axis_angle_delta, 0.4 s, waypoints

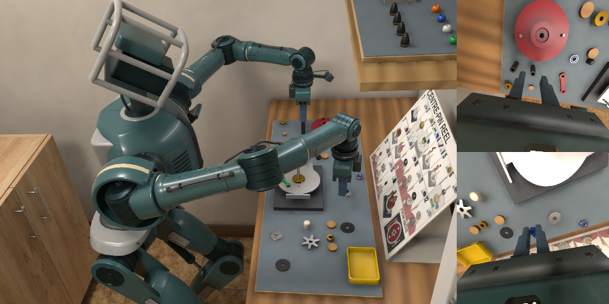R 541 22 78, 1 0 -100, 14 99 0, 13. L 432 380 87, 0 -1 -100, -1 -100 1, 30. Base. Camera 452 -965 976, -17 78 -60, 99 13 -11

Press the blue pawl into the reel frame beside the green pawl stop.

right position: -4.9 1.4 0.8; rotation: 0.00 0.00 1.00 39.3; gripper: 0.7
left position: 0.0 0.0 0.0
base: 0.0 0.0 0.0
